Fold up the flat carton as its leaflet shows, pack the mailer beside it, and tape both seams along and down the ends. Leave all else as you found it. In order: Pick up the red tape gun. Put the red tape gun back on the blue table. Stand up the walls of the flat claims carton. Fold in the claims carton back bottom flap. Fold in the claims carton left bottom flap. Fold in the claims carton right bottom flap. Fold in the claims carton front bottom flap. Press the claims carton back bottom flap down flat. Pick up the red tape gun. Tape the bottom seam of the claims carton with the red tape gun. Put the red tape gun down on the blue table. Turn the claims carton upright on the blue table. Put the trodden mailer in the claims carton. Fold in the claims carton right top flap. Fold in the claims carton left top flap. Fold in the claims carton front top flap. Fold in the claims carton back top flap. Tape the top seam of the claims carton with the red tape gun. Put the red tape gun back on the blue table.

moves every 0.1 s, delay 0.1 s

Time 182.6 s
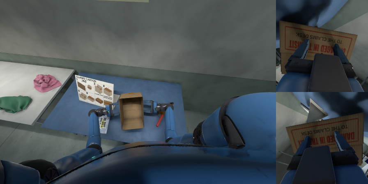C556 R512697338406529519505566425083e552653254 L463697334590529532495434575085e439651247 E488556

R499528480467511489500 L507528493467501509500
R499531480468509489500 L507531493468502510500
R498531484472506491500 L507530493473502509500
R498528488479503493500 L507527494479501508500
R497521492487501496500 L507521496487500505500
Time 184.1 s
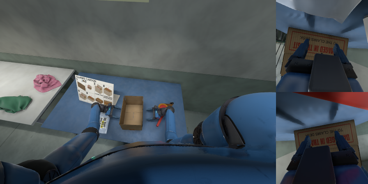C556 R522719326419559504495500400083e552653252 L457719330581559496505500600085e433643267 E488556

R506495504509495497500 L494499496503505502500
R511490508517489495490 L489499493505509505500
R515487509522484493500 L486498491507512506500
R516486510526481492479 L485497490508514507503
R516487509527479492500 L485497491508514508500
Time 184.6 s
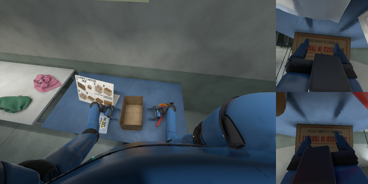C556 R527715329423564506511522403075e552653252 L452718327576564491517493598085e433644265 E488556

R515487509526479491489 L485497491508514508500
R515487509526479490500 L486497491509515508500
R514487509525478490489 L486497492509515508500
R514487509525478490500 L486498492508515507500
R514487509524477489491 L486497493508515507500
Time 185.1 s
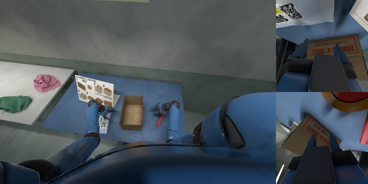C556 R535708334432572511553559438040e552653252 L444716322561577484546482587088e435646260 E488556

R514488508523476489500 L486497493509515508500
R514488509523476489490 L486498492509515508504
R514488509523477488500 L486498493509515508500
R514488508522476487490 L487497494509515508505
R514488508521475487500 L487497494508516508500
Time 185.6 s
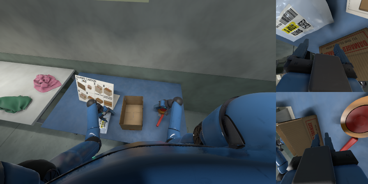C556 R543701339442580517581559498021e552653253 L436715318544588482571478566088e437649254 E488556

R514488509521475486489 L486498494508516508506
R514489509520475485500 L486498494509515508500
R513489508519475485500 L487497494509515508500
R513489508518474485500 L487497495509515509500
R514489509517474484500 L487498495509515509500
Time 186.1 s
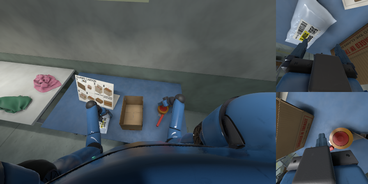C556 R551694344455586525579525556000e552653254 L428714315525596488591481538094e440651247 E488556

R514489509516474483500 L487499495509516508500
R514490509516474483500 L486499495509516508500
R514491509515474483500 L486499495509515508500
R514492508513474482500 L487500495509515508500
R513495507510479485500 L488503495507512507500
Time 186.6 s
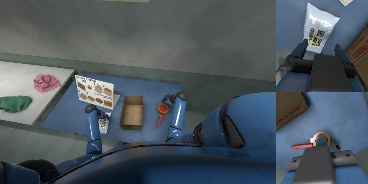C556 R559689349469589533541481589000e553653255 L421713312507600501600493506094e444652236 E488556

R511498507507486490500 L490505496505508505500
R507499504504493495500 L494504497503504502500
R502500501
hold
hold
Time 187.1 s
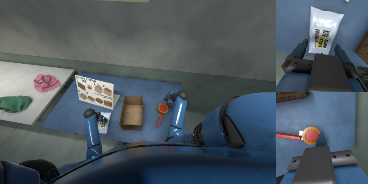C556 R564687352475590537515466593000e553653256 L416714310501600509600500492094e446653231 E488556

R500500500
hold
L500508501
L499523503
L498531504
L498529503
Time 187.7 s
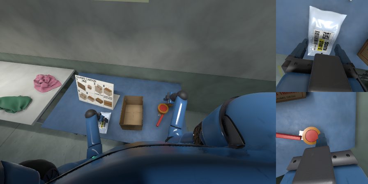C556 R564687352475590537515466593000e553653256 L416721311501600509600500492094e445653232 E488556

L499524501
L500519500
L500513500
hold
L500506499499500501490
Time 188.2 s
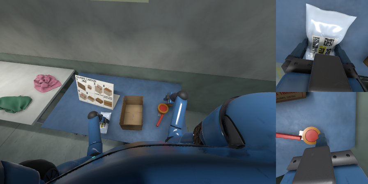C556 R564687352475590537515466593000e553653257 L415731313501600509600500492094e443652236 E488556

L499506499499500501490
L499505499500500501490
hold
L499505498499499501490
L499505498499500501490
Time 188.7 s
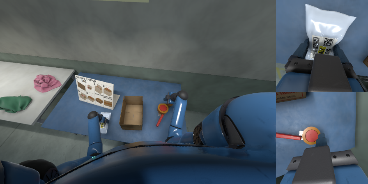C556 R564687352475590537515466593000e553653256 L416731313502600509600499492084e444652235 E488556

L498506499500500502490
L498505499500500502490
L498505498499500501490
L498505498499500501490
L499505498499500502490
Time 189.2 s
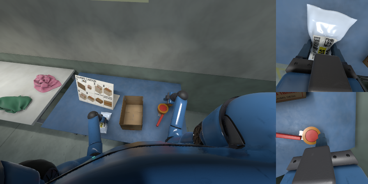C556 R564687352475590537515466593000e553653256 L416731313502600509600499493062e444652236 E488556

L499505498499500502490
L499505498500500501490
L498504498500500501490
L498504497499500502490
L499504498499500502490
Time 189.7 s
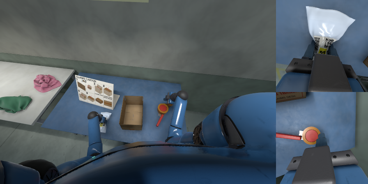C556 R564687352475590537515466593000e553653256 L416731312502600509600499492044e444652235 E488556

L499504499499500501490
L500504499499500500490
L501504499499500500490
L501504499500499501490
L501504499500499501490
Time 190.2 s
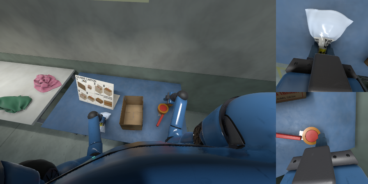C556 R564687352475590537515466593000e553653256 L415731312501600508600500492023e444652236 E488556

L501504499500500500490
L501504500500500500490
L502504499500500500491
L502504499500500499492
L501504499500500499493
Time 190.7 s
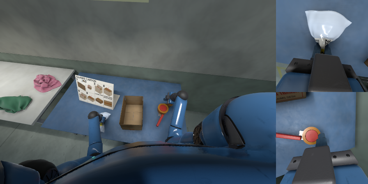C556 R564687352475590537515466593000e553653256 L415731312500600509600501493014e444652236 E488556

L501504499500500500493
L502504499500500500493
hold
L501504498
hold
